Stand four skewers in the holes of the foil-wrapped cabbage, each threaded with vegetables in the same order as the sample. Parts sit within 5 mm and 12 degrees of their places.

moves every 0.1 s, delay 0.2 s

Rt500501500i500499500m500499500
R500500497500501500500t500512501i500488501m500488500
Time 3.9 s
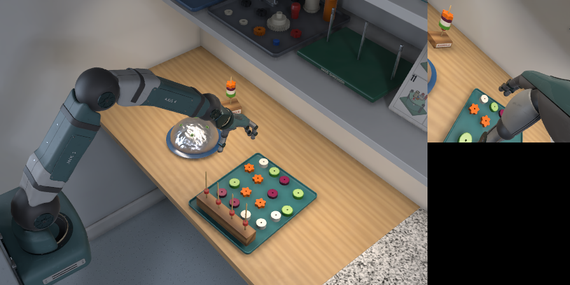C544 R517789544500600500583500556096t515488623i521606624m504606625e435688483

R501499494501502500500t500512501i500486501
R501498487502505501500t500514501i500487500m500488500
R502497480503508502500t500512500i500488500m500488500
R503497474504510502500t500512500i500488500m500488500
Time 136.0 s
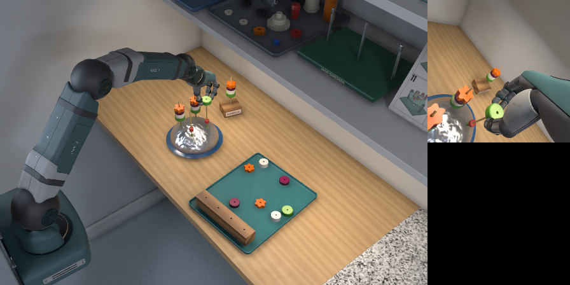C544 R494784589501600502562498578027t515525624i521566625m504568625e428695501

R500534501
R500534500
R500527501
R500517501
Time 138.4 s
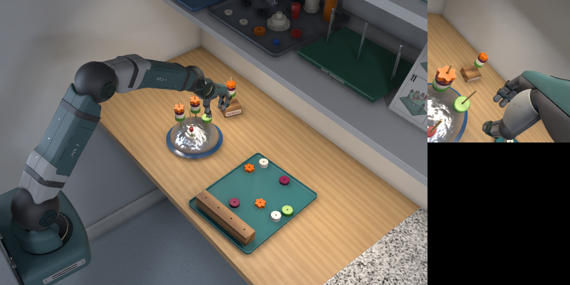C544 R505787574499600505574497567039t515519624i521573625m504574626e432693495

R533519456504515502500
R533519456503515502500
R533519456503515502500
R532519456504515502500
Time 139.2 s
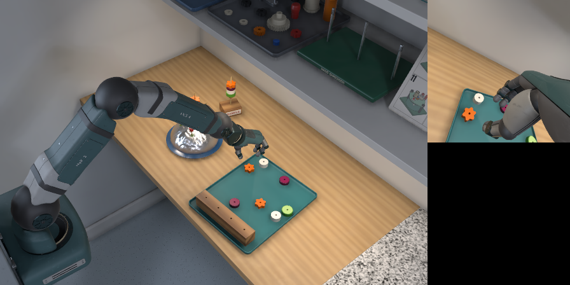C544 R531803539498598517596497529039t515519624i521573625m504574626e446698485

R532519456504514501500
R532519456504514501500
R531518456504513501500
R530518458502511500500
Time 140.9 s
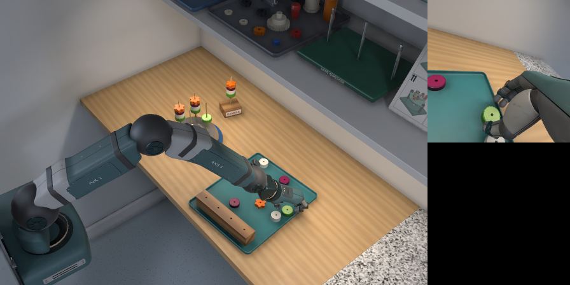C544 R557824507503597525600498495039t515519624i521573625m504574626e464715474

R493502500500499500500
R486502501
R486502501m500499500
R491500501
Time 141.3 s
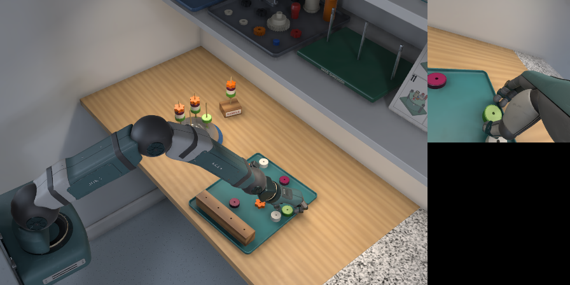C544 R555824507503597525600498496039t515519624i521573625m504574625e463714474

R497501500
R501503500
R502504500
R501505500
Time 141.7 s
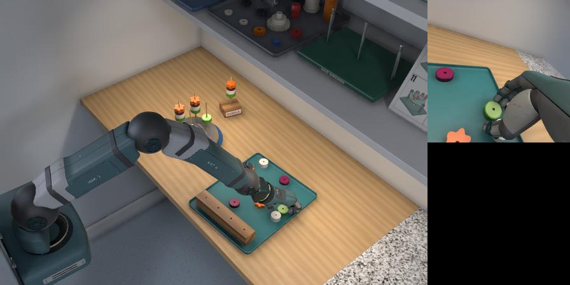C544 R552825507503597525600498496039t515519624i521573625m504574625e462713474

R500503500
hold
Rt501505500i500495500m500495500
hold
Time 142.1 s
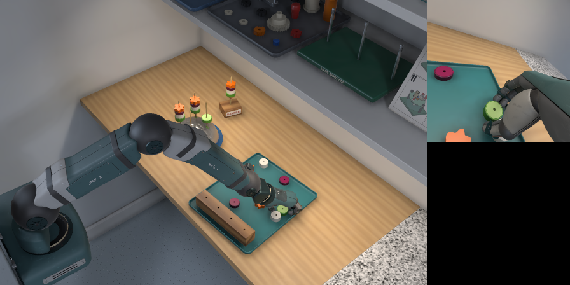C544 R553826507503597525600498496039t515519624i521573625m504574625e463714474

Rt500505500i500495500m500495500
Rt500504500i500495500m500495500
Rt500499500i499500500m500495500
Rm500495500
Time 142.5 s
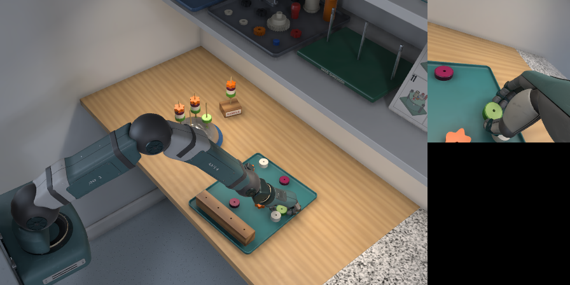C544 R553826507503597525600498496029t515524625i522569626m504568625e463714474

Rt500503500i500498500m500500499
R500501500t500508499i500495499
Rt501511498i500493499m500499500
Rt500508498i500495499
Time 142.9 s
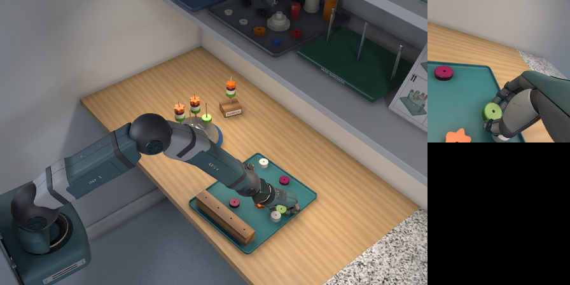C544 R553827507503597525600498496028t515524625i521568626m504566625e463714474

Ri500494499m500498500
Rt500508498m500498499
Ri499493498
hold
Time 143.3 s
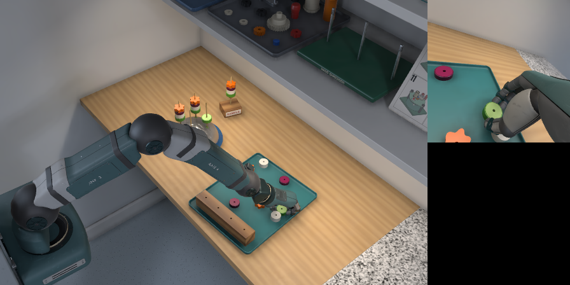C544 R553826507503597525600498496026t515525624i521567626m504566625e463714474

Rt501508498
R500499500i500494499
R500493500t501507499i500495499
R499485502m500499500
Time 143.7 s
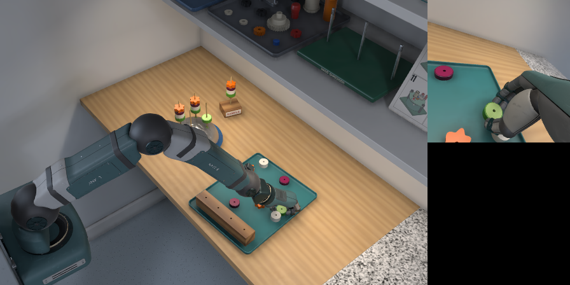C544 R553826507503597525600498496026t515525624i521567625m504565625e463714474

R494479506500499500500t501506499i500495499
R487476513500497500500
R478476522500495500500t501505499i500496499
R471477530500493500500
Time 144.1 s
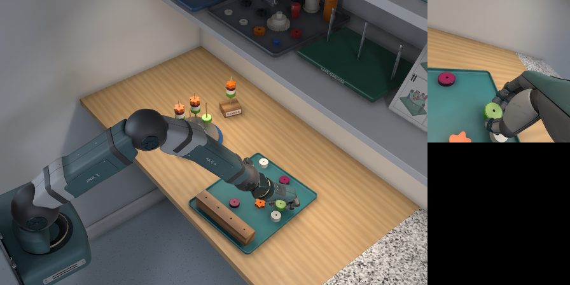C544 R550819509503597525600498498027t515525624i521567626m504566625e459708474

R467477534500492501500
R466476536500492501500
R465476536500492500500m500499500
R465477536500492500500
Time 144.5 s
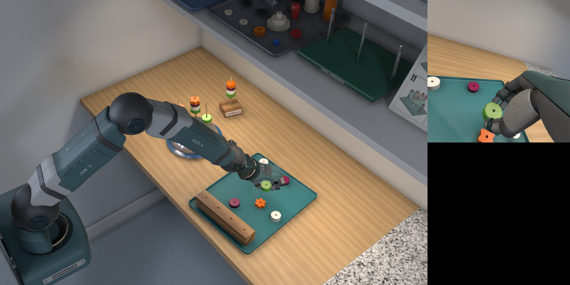C544 R537809523500597525600498508027t515524624i521567626m504565625e450699478

R465477536500492501500
R466477536500491501500
R465477537500491500500
R465477537500491500500
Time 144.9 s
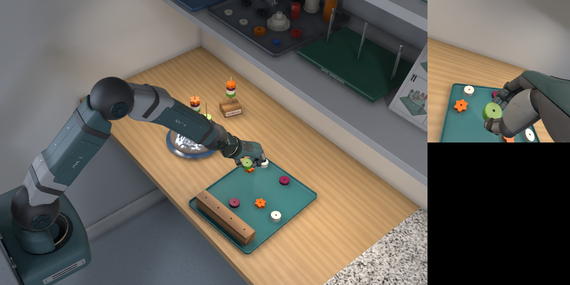C544 R523799537497597525598498521027t515524624i521567626m504566625e440691482

R465477536500491500500
R465476536500491501500
R464476537500491501500
R464477537500491500500
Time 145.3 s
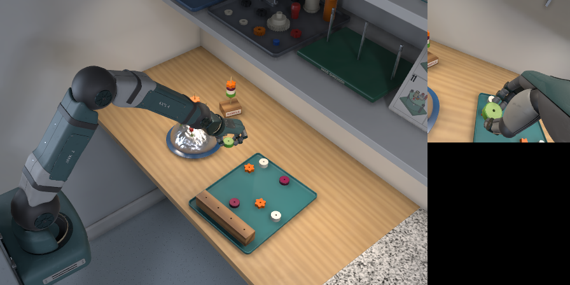C544 R509789552494597524594498533027t515524624i521567626m504566625e431686484

R465477536500491500500
R465477536500491500500
R466477536500491500500
R467479533500492500500
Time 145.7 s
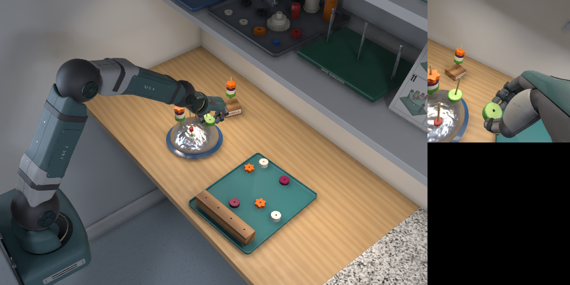C544 R494779566490597523589498546027t515524624i521567626m504566625e423683486

R475484525500494501500
R483489517500496500500
R491496509
hold
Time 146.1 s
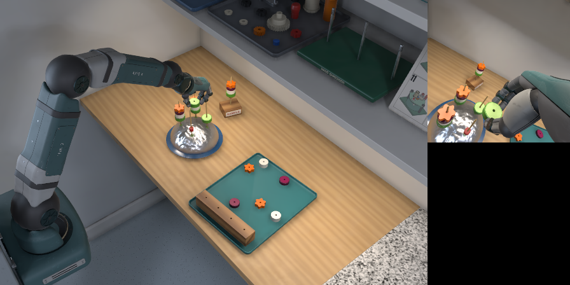C544 R484773577488597522584498554027t515524624i521567626m504566625e418681487

R499501501
hold
hold
R500500500500500500500
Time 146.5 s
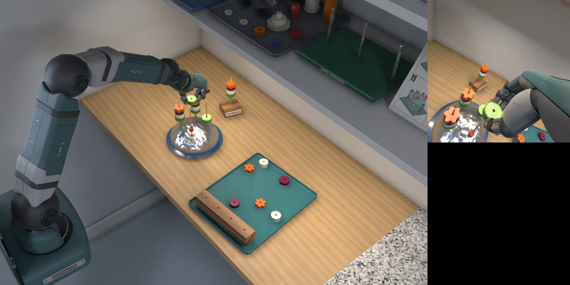C544 R483773578488597522584498554027t515524624i521567626m504566625e418681487

R500501500
R498507500
R495513501
R495514501500499500500
R497513501
R499512500
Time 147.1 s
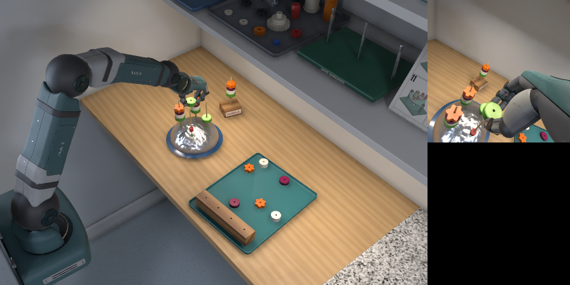C544 R482776578488597522584498555027t515524624i521567626m504566625e419682489

R499511500
R500510500
R500512500
R500517500
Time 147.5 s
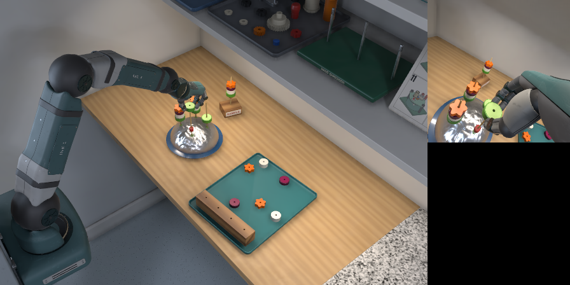C544 R481781578488597522583498555027t515524624i521567626m504566625e420684490

R501524500
R501531500
R501534500
R501529500
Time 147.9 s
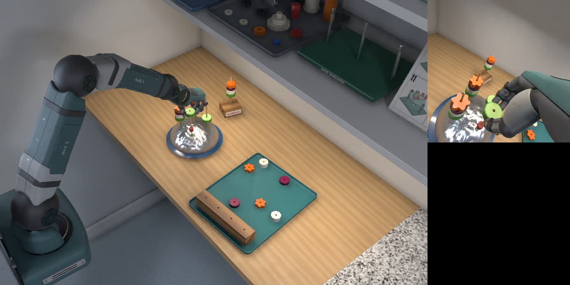C544 R482789579488597522583498555027t515524624i521568626m504566625e423687494

R501521499
R501513499
R500508500t501504499i500497499
R500504500t500501500i500499500m500499500
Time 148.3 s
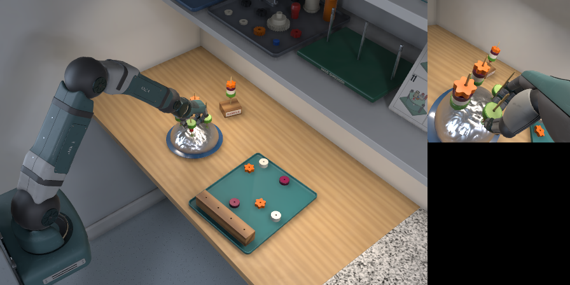C544 R482801578488597522583498555027t515525624i521568626m504566625e426691498

Rt500499500i500501500m500501500
Rt500497500i500503500m500504500
Rt500496500i500504500m500505500
hold
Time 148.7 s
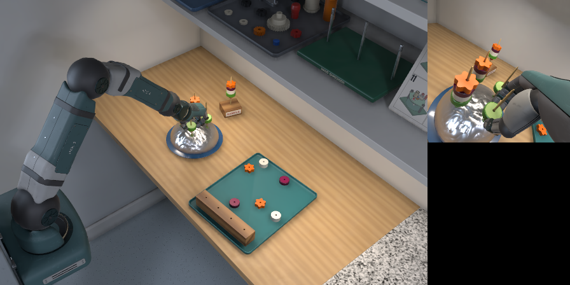C544 R482802578488597522583498555029t515523624i521569626m504566625e426692498

R500500500t500499500i500502500m500503500
R500499500t500501500m500502500
R500493500
R500483500
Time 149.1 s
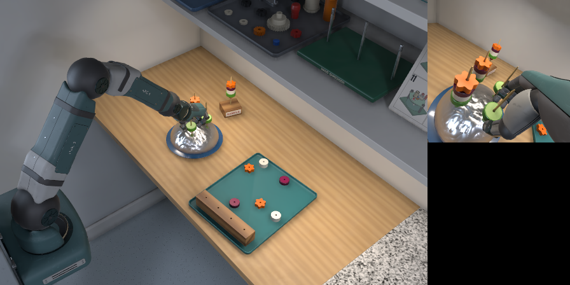C544 R482802578488597522583498555036t515520624i521572626m504571625e426692498

R501469499
R502460498500501500500
R505463494500502500500
R510473488500503500500
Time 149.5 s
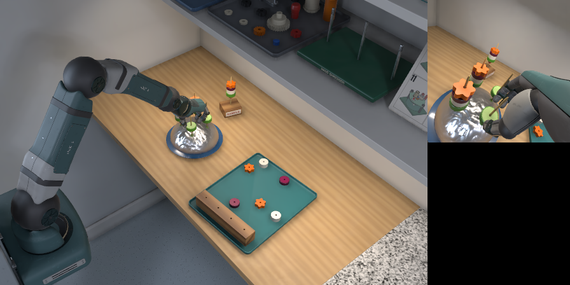C544 R482793578488597522584498555036t515521624i521573626m504572625e423687494

R519490479499503499500
R526503471498504498500
R530513465497504498500
R532518463496504498500
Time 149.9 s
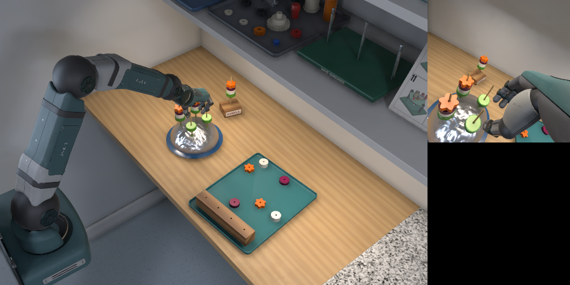C544 R488784572490597522586498551036t515521624i521573626m504572625e423684488

R533520461496504497500
R534519461496504497500
R534519461496504498500
R534519461496504498500
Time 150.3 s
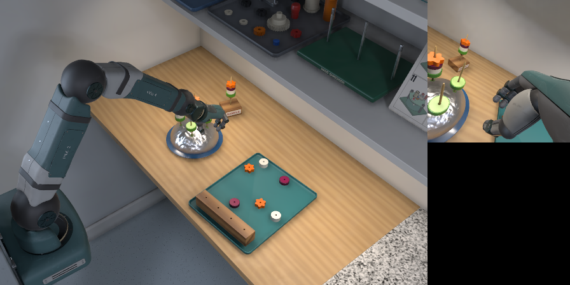C544 R501792556494598517589497546036t515521624i521573626m504572625e429686486

R535519461496504497500
R534519461496504498500
R534518461496504498500
R534518460496503498500
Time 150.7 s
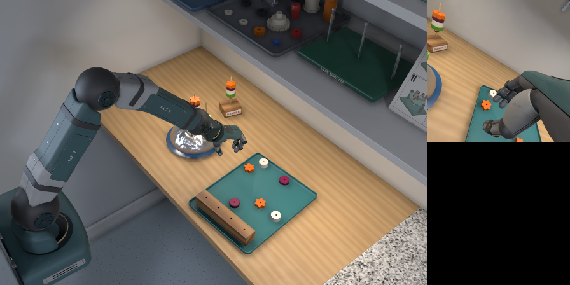C544 R515800540498599512591497541036t515521624i521573626m504572625e438690483

R534519460496503498500
R534520461496503499500
R534519461496503499500
R534518461496503499500
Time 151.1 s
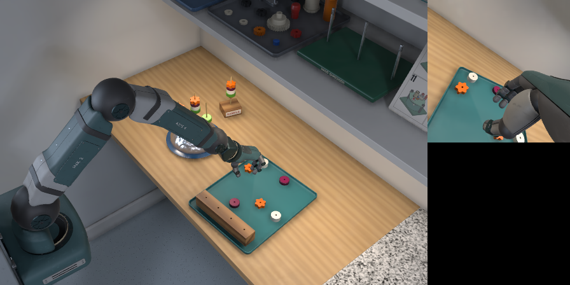C544 R529808524501600506593497537036t515521624i521573626m504572625e447696479

R533518461497504499500
R530517464499506499500
R523513472500505499500
R515508482500503499500
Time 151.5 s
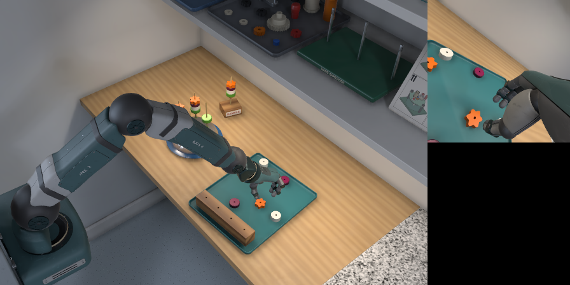C544 R542816508501600501595499531036t515521624i521573626m504572625e456704474

R507504491
R503502496
R500501498500500500500
hold
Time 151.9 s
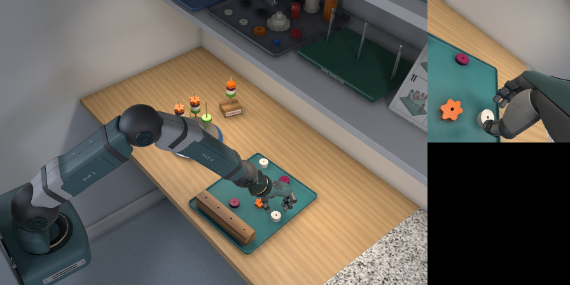C544 R548819502502600501596498527036t515521624i521573626m504572625e458706473

R500500500
hold
R500501500
R499508500
R499515500
R500518500
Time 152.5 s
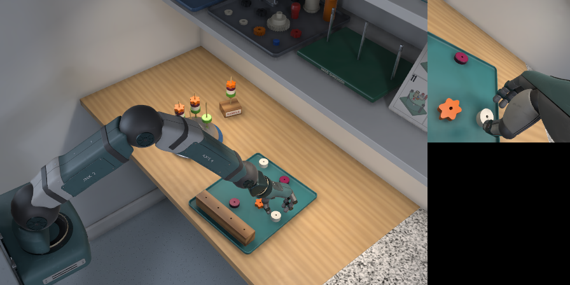C544 R548819502502600500596498527036t515521624i521573626m504572625e459707473

R500515500
R500510500
R500504500
R500502500
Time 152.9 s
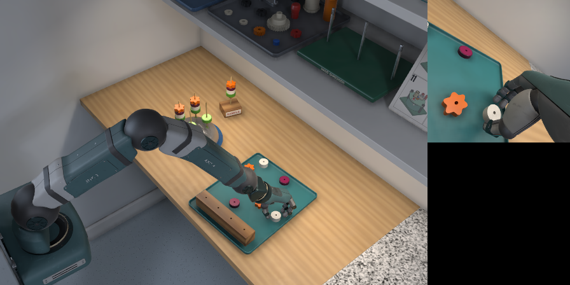C544 R548826502502600500596498527036t515521624i521573626m504572625e461711473

Rt500505500i500494500m500495500
hold
Rt500505500i500494500m500495500
Rt500504500i500494500m500495500
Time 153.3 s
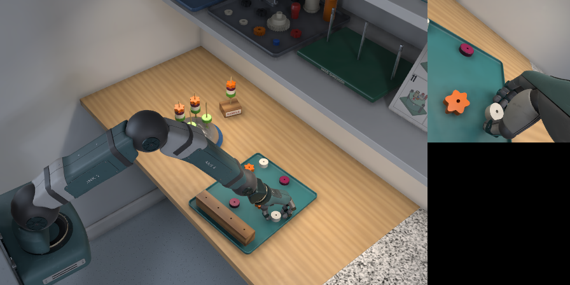C544 R548827502502600500596498527031t515523624i521569626m504569625e461711473

Rt500504500i500494500m500495500
Rt500501500i500498500m500499500
Rt500505499i499497499m500499499
Rt501509498i499495498m500498499
